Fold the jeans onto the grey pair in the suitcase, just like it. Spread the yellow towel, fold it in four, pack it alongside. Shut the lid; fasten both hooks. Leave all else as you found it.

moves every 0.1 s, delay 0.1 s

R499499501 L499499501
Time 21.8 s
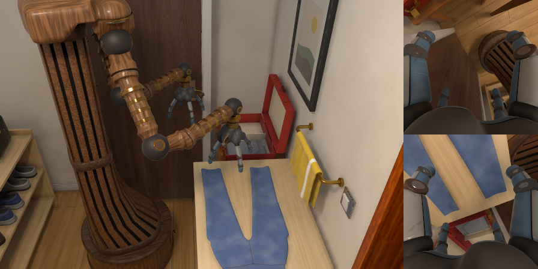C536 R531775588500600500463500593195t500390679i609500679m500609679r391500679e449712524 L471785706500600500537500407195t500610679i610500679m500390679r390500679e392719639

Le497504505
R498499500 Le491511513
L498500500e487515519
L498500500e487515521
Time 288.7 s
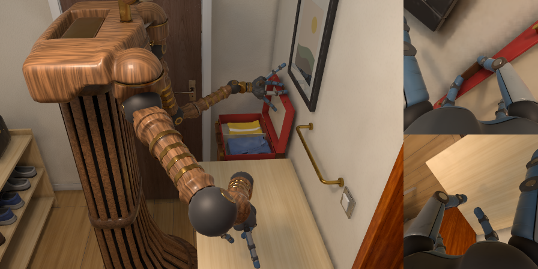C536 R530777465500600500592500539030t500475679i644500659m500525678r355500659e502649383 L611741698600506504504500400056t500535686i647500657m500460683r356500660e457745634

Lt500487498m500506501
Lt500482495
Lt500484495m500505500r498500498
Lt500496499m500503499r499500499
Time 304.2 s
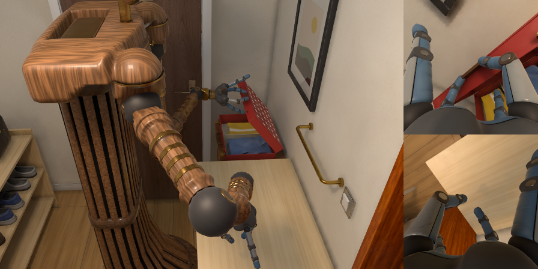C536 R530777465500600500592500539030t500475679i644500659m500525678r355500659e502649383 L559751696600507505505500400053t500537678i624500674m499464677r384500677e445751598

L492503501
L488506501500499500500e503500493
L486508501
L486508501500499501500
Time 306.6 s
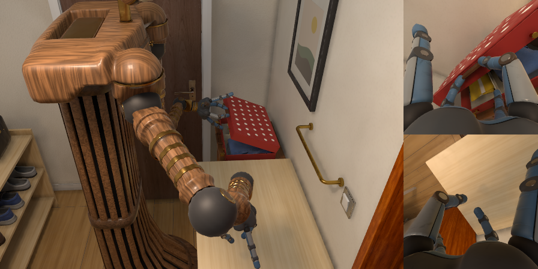C536 R530777465500600500592500539030t500475679i644500659m500525678r355500659e502649383 L531779694597524506506500400053t500537678i624500674m500464677r384500677e444750589

L492514502500500503500
L492514502500499503500
L492514502500499503500
L493515502500500503500
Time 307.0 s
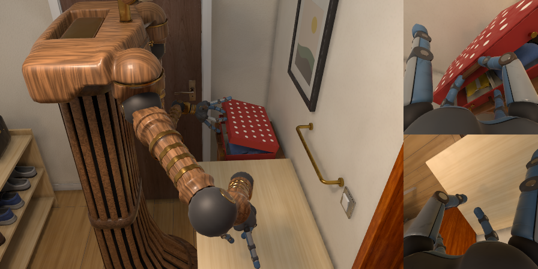C536 R530777465500600500592500539030t500475679i644500659m500525678r355500659e502649383 L528785694596527506506500400053t500537678i624500674m500464677r384500677e444750589

L493515502
L493515502500500502500
L494515502500500503500
L495513502500500503500
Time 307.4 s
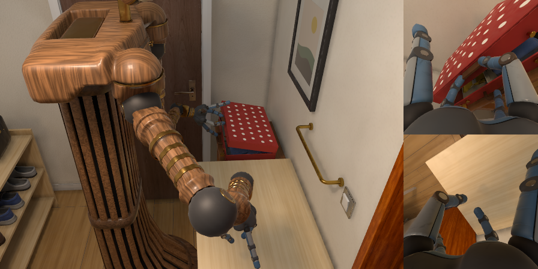C536 R530777465500600500592500539030t500475679i644500659m500525678r355500659e502649383 L525792694595530505506500400053t500537678i624500674m500464677r384500677e444750590

L496512502
L497509502500499502500
L497506502
L498503502500500501500
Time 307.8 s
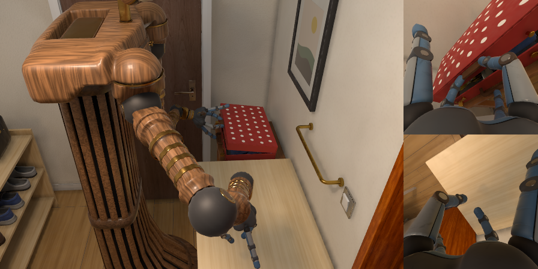C536 R530777465500600500592500539030t500475679i644500659m500525678r355500659e502649383 L524797694594533506506500400053t500537678i624500674m500464677r384500677e444750590

hold
hold
L499501502500500501500
L499502502500500502500
L499503502500500504500
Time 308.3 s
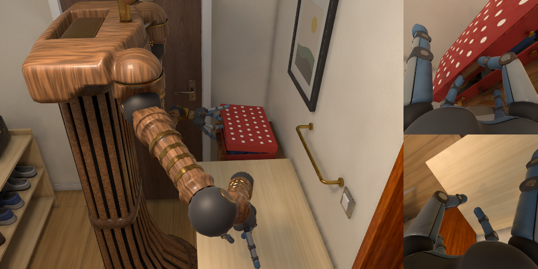C536 R530777465500600500592500539030t500475679i644500659m500525678r355500659e502649383 L524798694594534505506500400053t500537678i624500674m500464677r384500677e443750590

L499504502500500505500
L499505502500500504500
L499505502500500504500
L499505502500500505500
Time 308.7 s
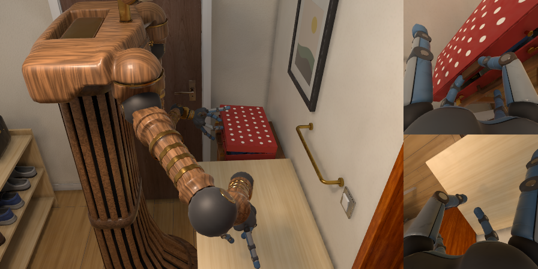C536 R530777465500600500592500539030t500475679i644500659m500525678r355500659e502649383 L523800694592539505506500400053t500537678i624500674m500464677r384500677e443750590

L499505502500500505500
L499506502500500504500
L499506502500500504500
L499505502500500504500
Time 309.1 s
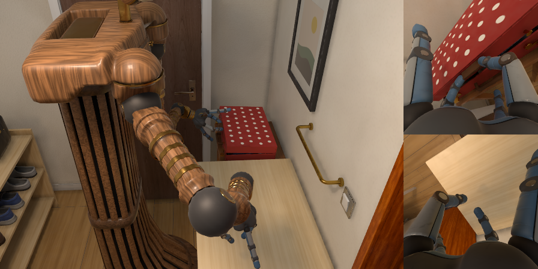C536 R530777465500600500592500539030t500475679i644500659m500525678r355500659e502649383 L523803694589545505505500400053t500537678i624500674m500464677r384500677e443750590

L499505502500500503500
L499505502500500503500
L500504502
L500503502
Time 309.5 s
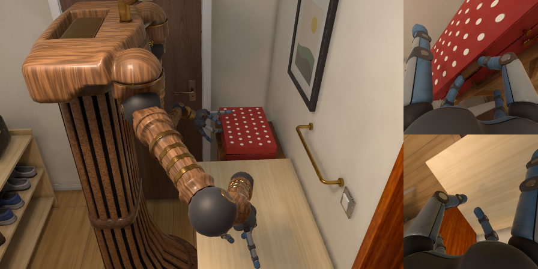C536 R530777465500600500592500539030t500475679i644500659m500525678r355500659e502649383 L522805694587549505505500400053t500537678i624500674m500464677r384500677e443750590

L500502502500500501500
hold
hold
hold
